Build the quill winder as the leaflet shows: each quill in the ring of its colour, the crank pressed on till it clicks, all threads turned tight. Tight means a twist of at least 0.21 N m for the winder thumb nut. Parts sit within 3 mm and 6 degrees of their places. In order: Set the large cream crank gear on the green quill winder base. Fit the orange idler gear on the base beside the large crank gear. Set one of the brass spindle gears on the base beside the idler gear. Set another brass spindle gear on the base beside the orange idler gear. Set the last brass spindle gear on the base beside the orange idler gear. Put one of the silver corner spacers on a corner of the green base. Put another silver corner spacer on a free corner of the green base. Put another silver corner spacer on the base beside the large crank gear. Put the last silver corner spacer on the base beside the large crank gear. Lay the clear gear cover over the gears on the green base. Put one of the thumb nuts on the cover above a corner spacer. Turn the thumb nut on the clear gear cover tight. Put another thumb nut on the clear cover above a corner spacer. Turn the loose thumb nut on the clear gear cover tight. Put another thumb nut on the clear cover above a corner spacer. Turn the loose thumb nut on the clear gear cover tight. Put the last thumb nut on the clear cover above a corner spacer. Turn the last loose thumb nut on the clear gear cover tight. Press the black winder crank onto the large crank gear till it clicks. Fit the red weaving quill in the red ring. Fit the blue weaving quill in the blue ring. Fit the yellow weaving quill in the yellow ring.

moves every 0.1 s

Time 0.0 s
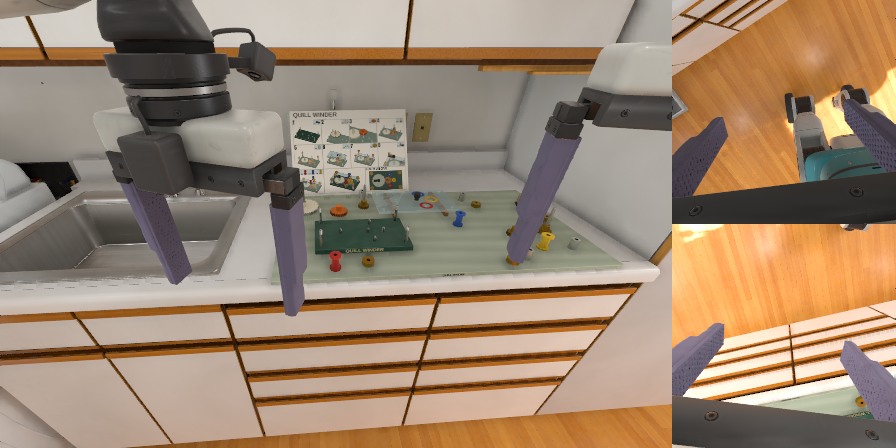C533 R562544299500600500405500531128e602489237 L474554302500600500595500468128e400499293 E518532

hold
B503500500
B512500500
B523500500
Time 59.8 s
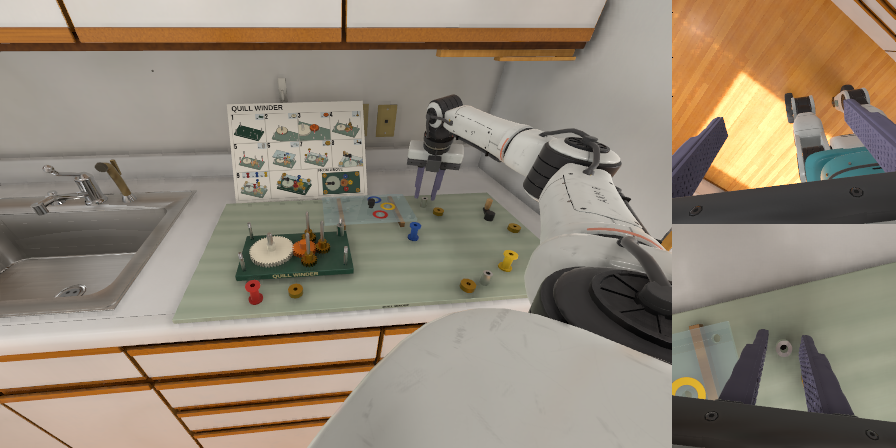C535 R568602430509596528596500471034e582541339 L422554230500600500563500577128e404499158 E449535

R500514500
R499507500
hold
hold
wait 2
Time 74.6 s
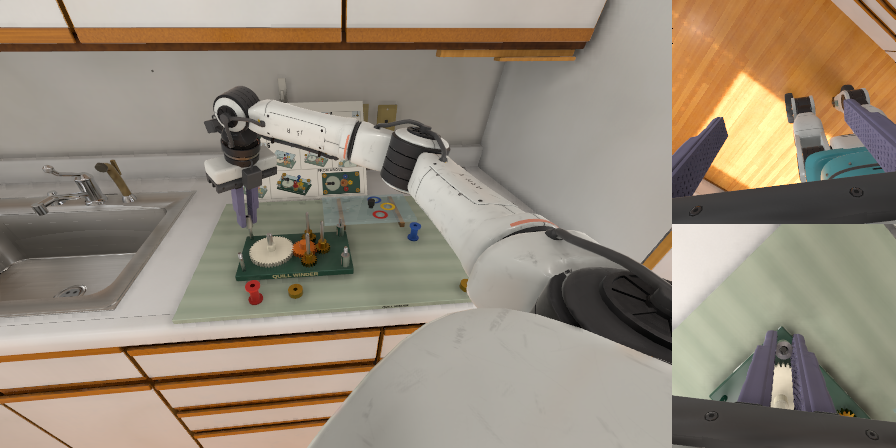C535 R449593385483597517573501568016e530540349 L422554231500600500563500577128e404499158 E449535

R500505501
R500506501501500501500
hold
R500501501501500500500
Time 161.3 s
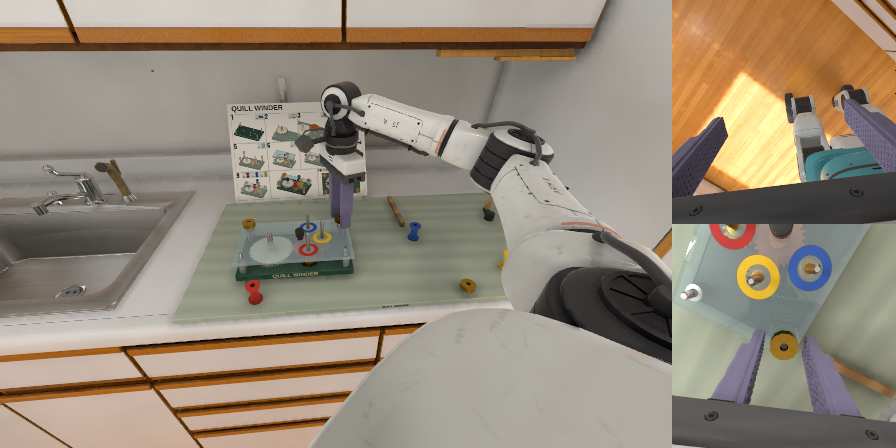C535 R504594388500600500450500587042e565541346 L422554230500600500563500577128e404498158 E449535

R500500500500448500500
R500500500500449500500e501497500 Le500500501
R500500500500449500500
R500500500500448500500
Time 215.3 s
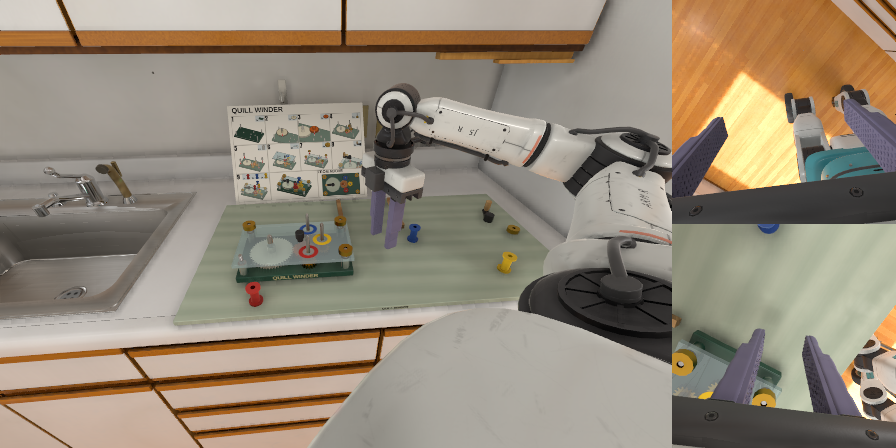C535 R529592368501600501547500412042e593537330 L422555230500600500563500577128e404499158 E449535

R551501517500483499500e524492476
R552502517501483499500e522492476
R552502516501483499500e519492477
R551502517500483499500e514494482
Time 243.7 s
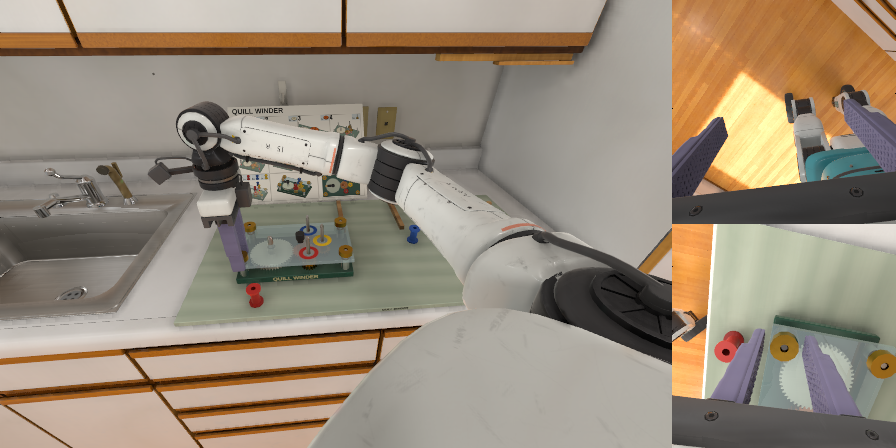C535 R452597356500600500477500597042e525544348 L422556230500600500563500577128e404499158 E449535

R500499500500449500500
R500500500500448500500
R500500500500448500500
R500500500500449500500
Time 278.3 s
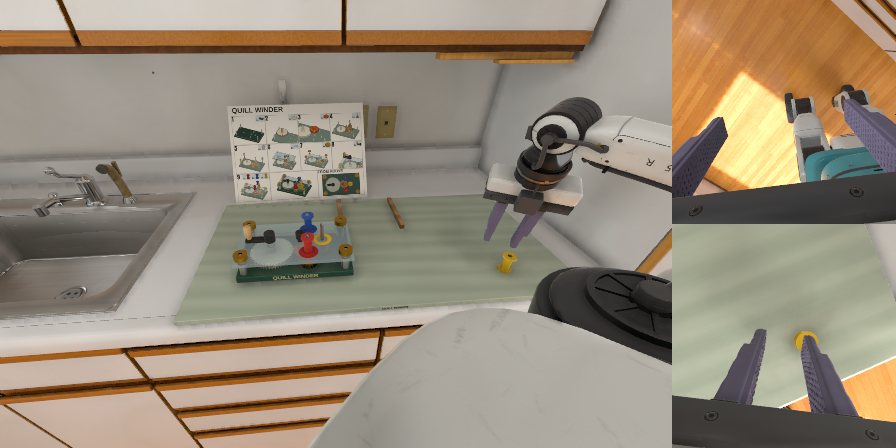C535 R591592365513595527588501453039e619533281 L422555230500600500563500577128e404499158 E449535

R522509496499508499500e502501490
R509504498
hold
hold
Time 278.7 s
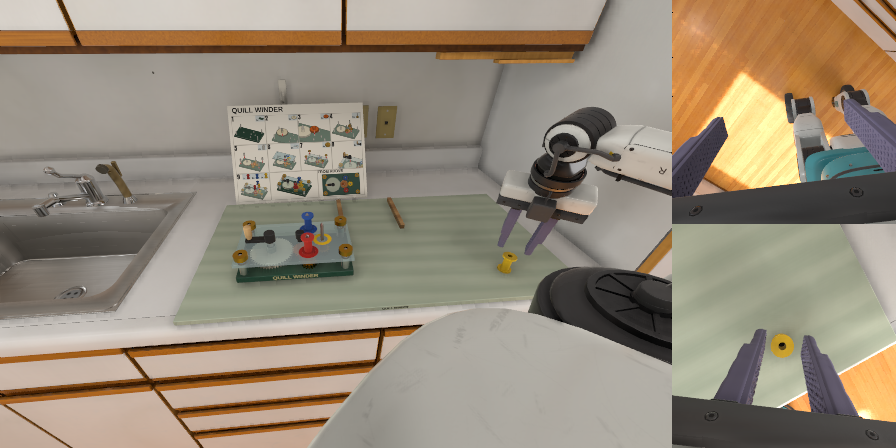C535 R597595363516596525585500447039e619534279 L422555230500600500563500577128e404499158 E449535

hold
R500509501500500500503
R499518501
R499518500
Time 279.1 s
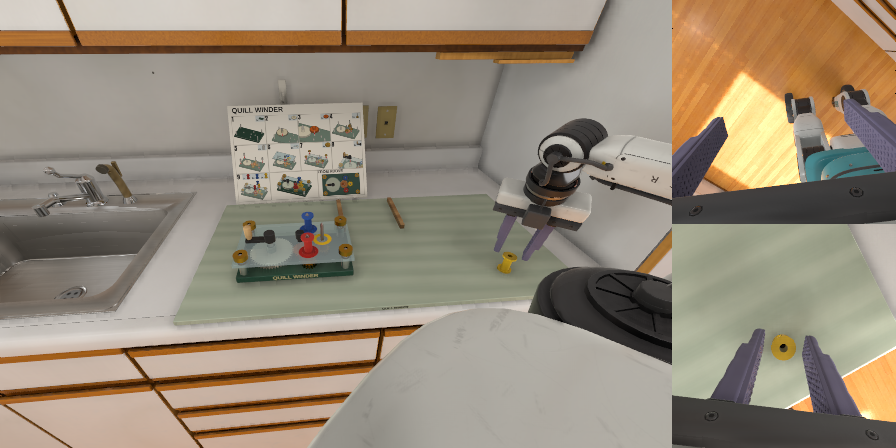C535 R596599364516596525585500447042e619534279 L422555230500600500563500577128e404499158 E449535

R500513500
R500506500
R500502500
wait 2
R500500500500500500460
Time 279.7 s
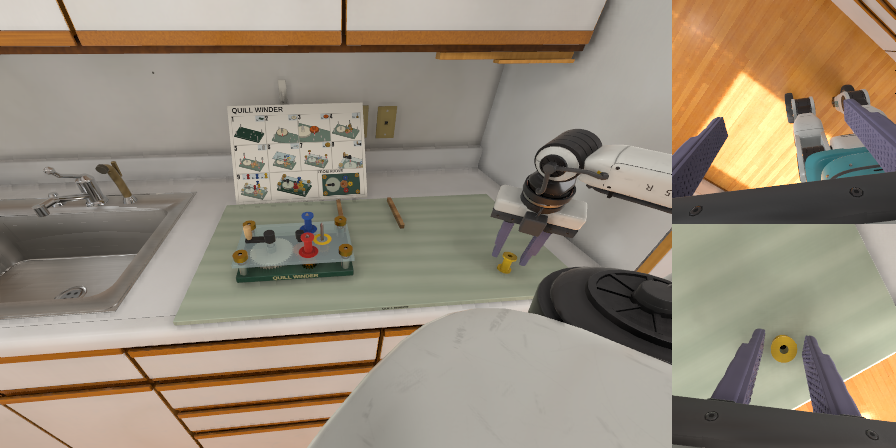C535 R596602364516596525585500447042e619534279 L422555230500600500563500577128e404499158 E449535

R500500500500500500460
R500500500500500500460
R500500500500500500461
hold
hold
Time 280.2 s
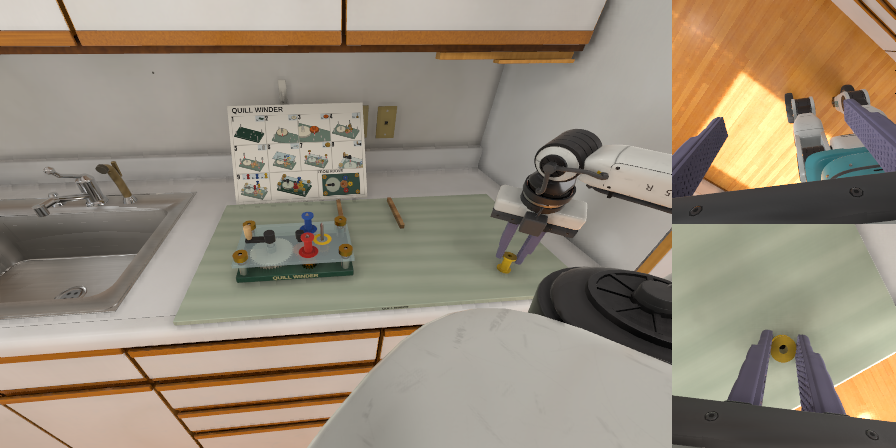C535 R596602364516596525585500447026e619534279 L422555230500600500563500577128e404499158 E449535

R498498500
R491492501500497500500
R481486503500494500500
R465486505500490500500e498502517
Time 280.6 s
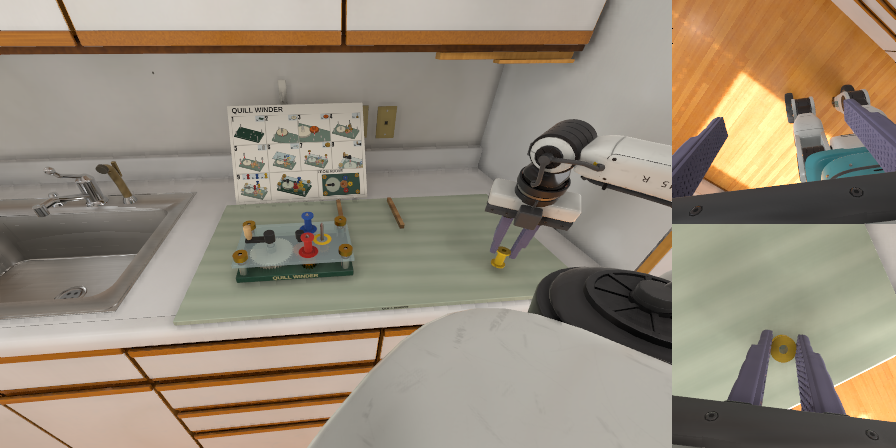C535 R590598364514595526588500452026e619534281 L422555231500600500563500577128e404499158 E449535

R453488508500487500500
R447489508500485500500
R446490507500484501500
R447490507500483501500e489502534
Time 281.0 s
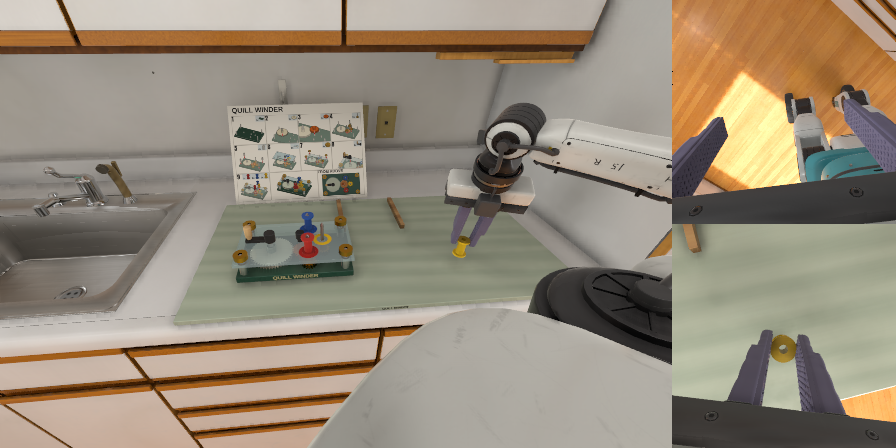C535 R567593368508595529596500474026e616533294 L422555230500600500563500577128e404499158 E449535

R447489507500483500500e487505537
R447489506500483500500e484506538
R447489505501483500500
R447489505501483501500
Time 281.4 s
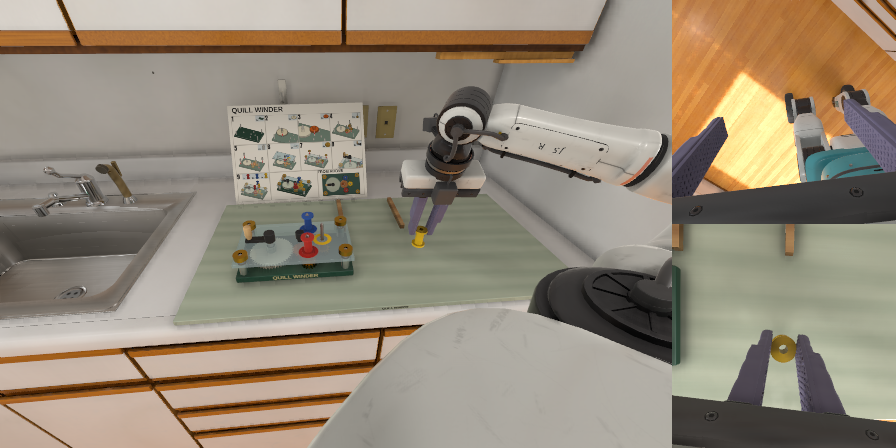C535 R544588371501595530600499500026e609535311 L422555230500600500563500577128e404499158 E449535

R447487505500484501500
R447487505500484500500
R447486504500484500500
R448485504500485501500
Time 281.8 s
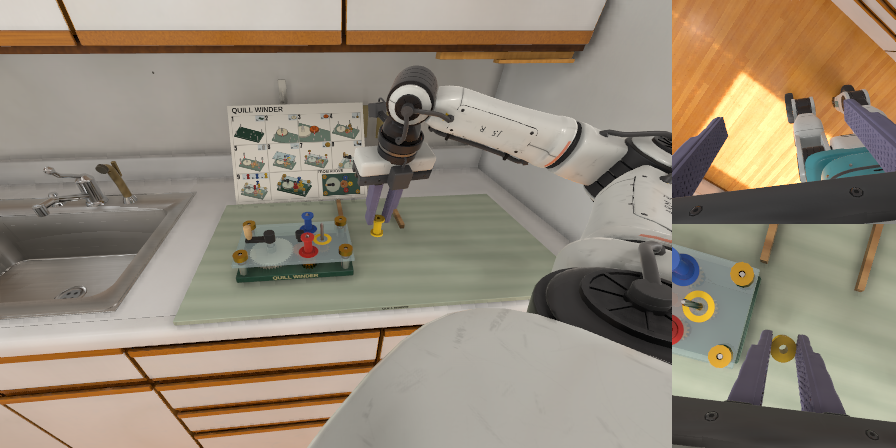C535 R520582373493595529597500524026e596538328 L422555230500600500563500577128e404499158 E449535

R448484504500486501500
R449483504500487500500
R451483503500488500500
R459490502500490500500
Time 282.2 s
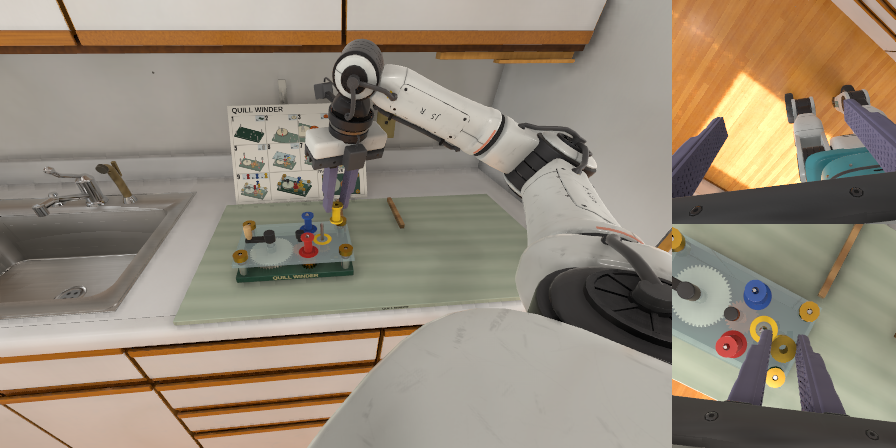C535 R498575374488596526591500542026e576541342 L422555230500600500563500577128e404499158 E449535

R470497502501493500500e477499510 Le500500499
R485501501501496501500
R496501501
hold
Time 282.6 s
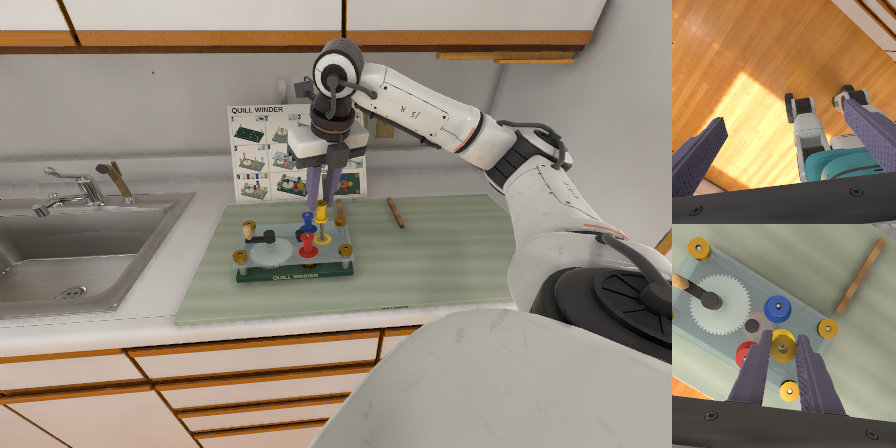C535 R492575375486595526588500547026e570540345 L422555230500600500563500577128e404499158 E449535

R501501500
hold
hold
R500503500
R500506500
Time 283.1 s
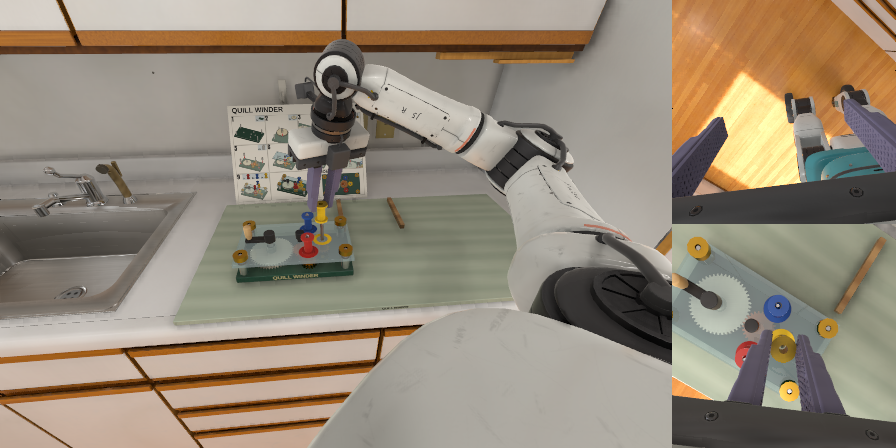C535 R493575375486595526588500547026e570540344 L422555230500600500563500577128e404499158 E449535

R500509500
R500512500
R500518500
R500522500
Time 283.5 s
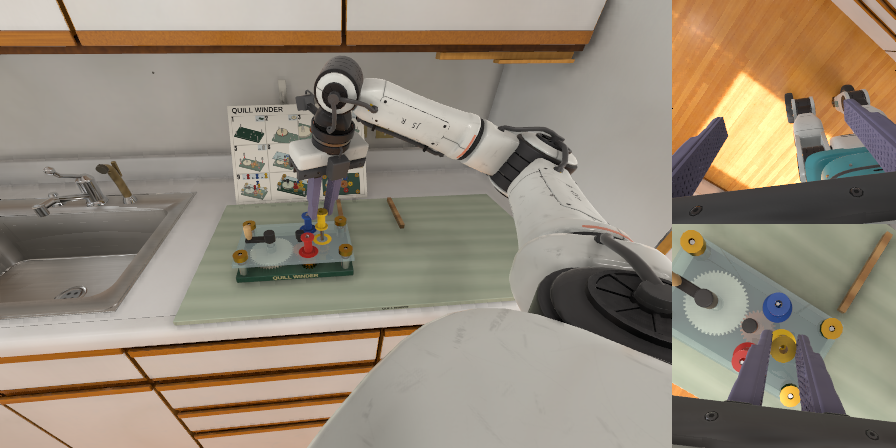C535 R493581375486595526588500547026e572542344 L422555230500600500563500577128e404499158 E449535

R500520500
R500514500
R500509499
R500506500
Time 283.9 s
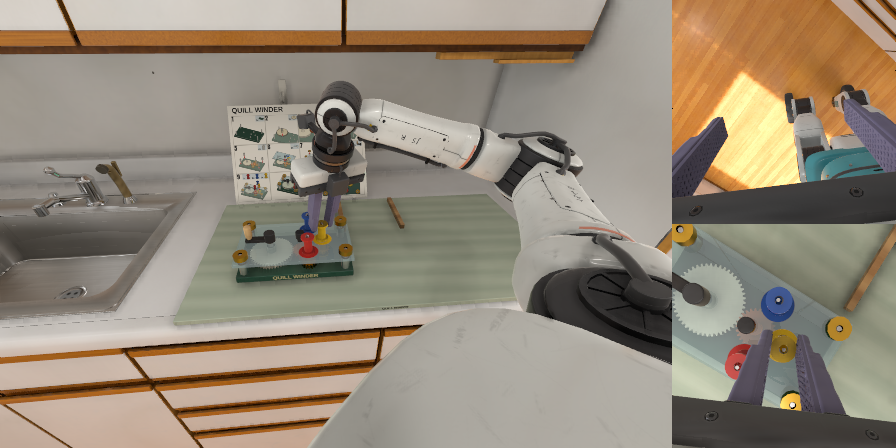C535 R493588375486595526588500547026e574543343 L422555230500600500563500577128e404499158 E449535

R500504500
hold
hold
R501502500499500499514
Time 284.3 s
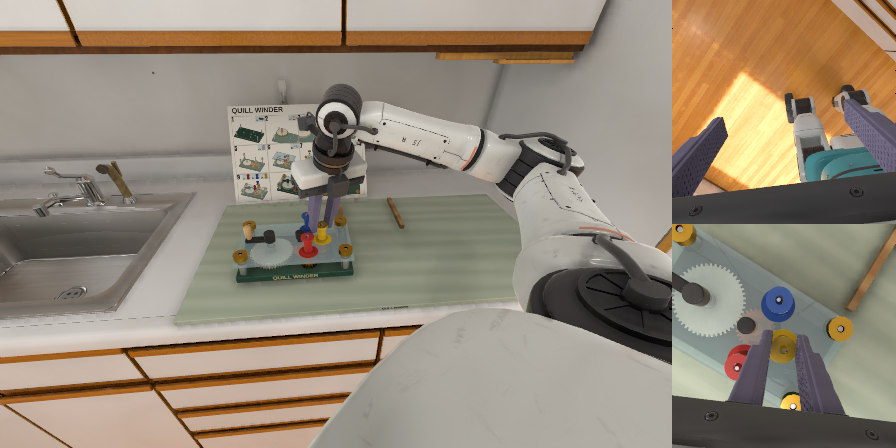C535 R492589375485595527588501547025e574543343 L422555231500600500563500577128e404499158 E449535

hold
hold
hold
hold
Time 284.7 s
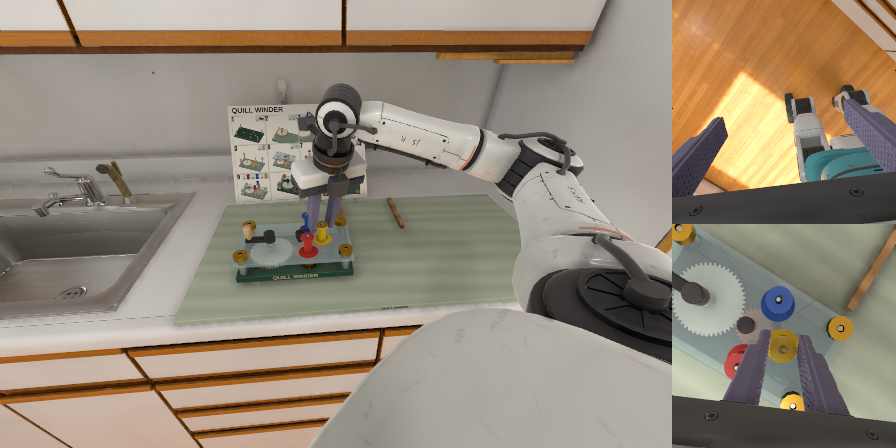C535 R493589375486596526588500547039e574543343 L422555230500600500563500577128e404499158 E449535

hold
R500494500
R501483500501500500500
R509475502503500501500
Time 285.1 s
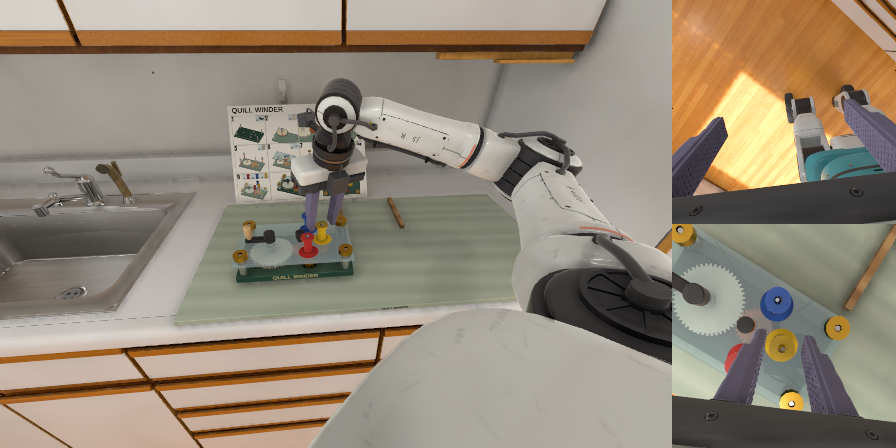C535 R493586375486595526588500547039e573542343 L422555230500600500563500577128e404499158 E449535

R523472506506501503500
R536478509507501504500
R543489510506500504500
R546498510503500502500
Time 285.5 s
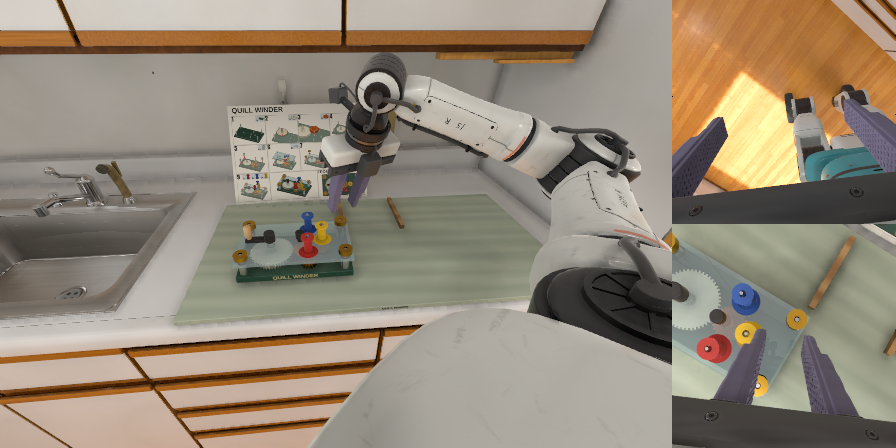C535 R507577378481592535589500546039e588539335 L422555230500600500563500577128e404499158 E449535

R548502509500500500500
R548505507497500498500
R548506507495500497500e522499477
R548507508495500497500
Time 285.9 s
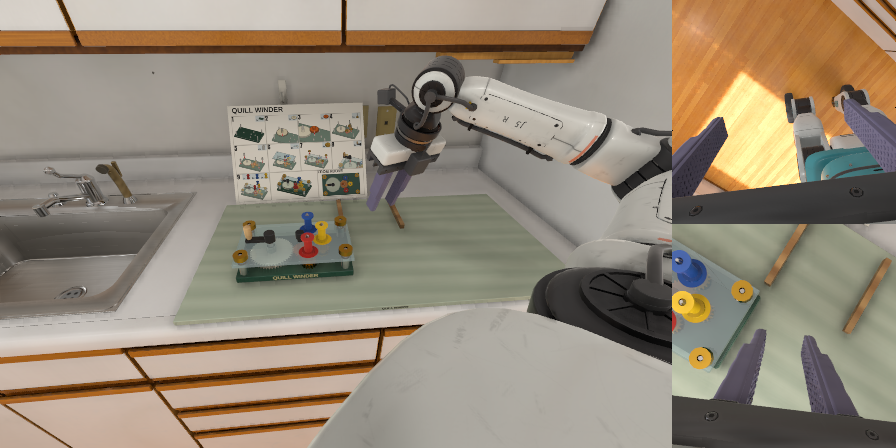C535 R528579381483593532589500546039e601537322 L422555231500600500563500577128e404499158 E449535

R548507508496500497500
R544506507496500498500
R534505506497500498500
R522504504
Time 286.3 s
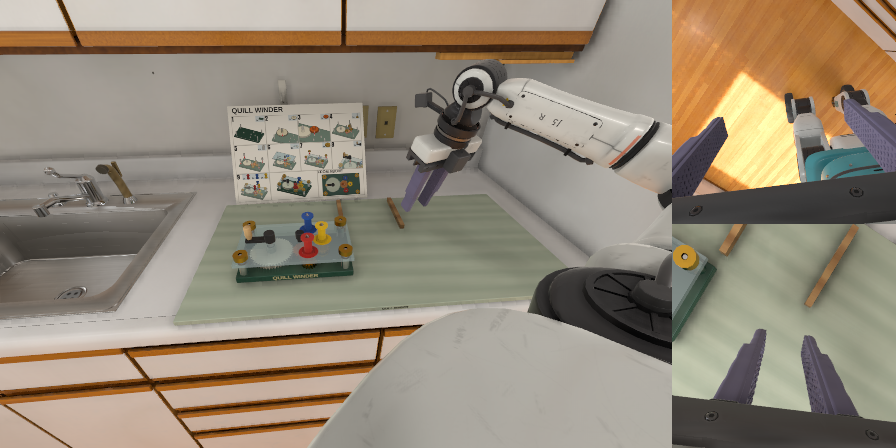C535 R547581384485595527588500547039e607536314 L422555230500600500563500577128e404499158 E449535

R509502502499500499500
hold
hold
hold
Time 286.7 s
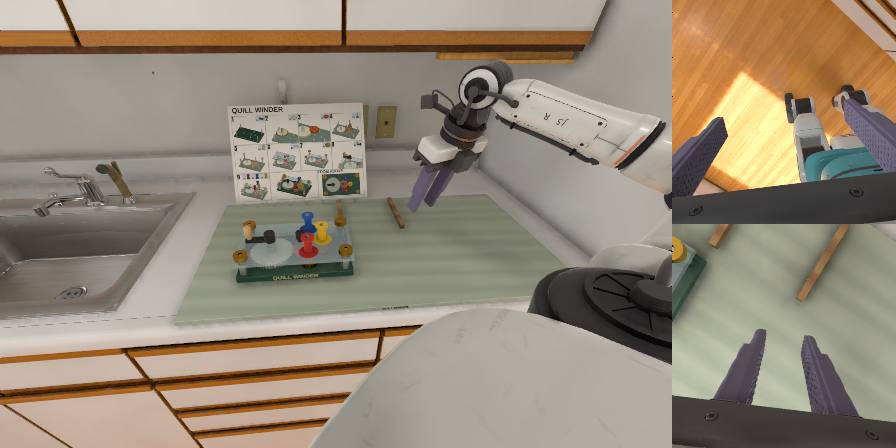C535 R549582385486596526588500547039e608536313 L422555230500600500563500577128e404499158 E449535

hold
hold
hold
hold
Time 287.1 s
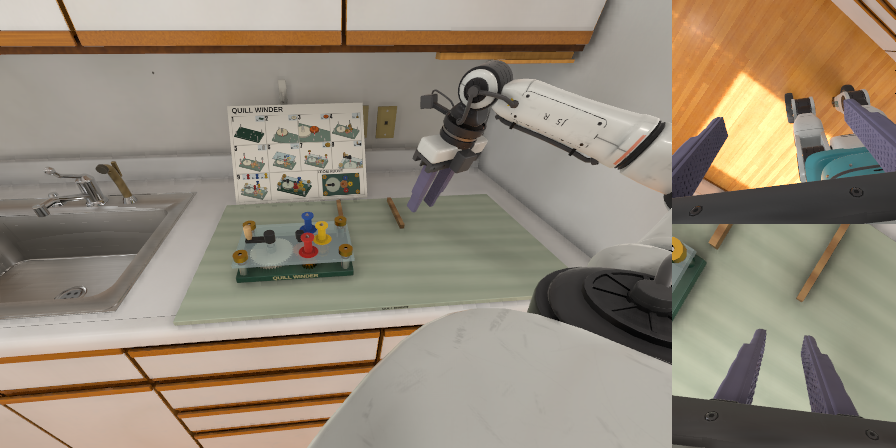C535 R549582385486596526588500547039e608536313 L422555230500600500563500577128e404499158 E449535

hold
hold
hold
hold
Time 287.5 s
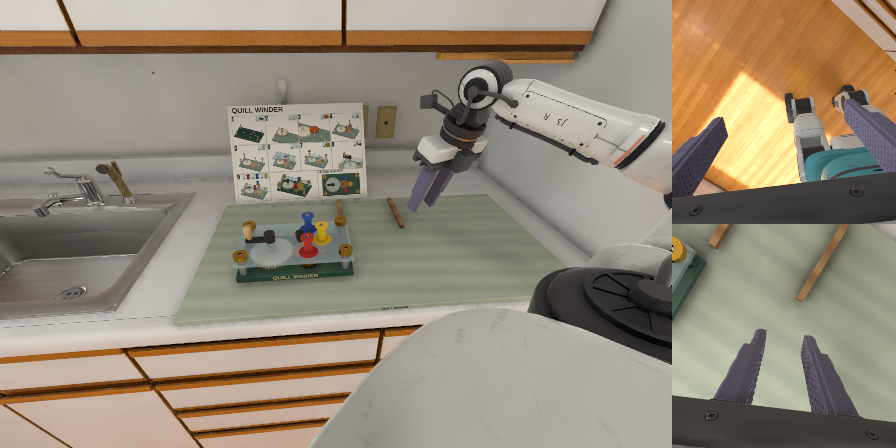C535 R549582385486596526588500547039e608536313 L422555230500600500563500577128e404499158 E449535

done
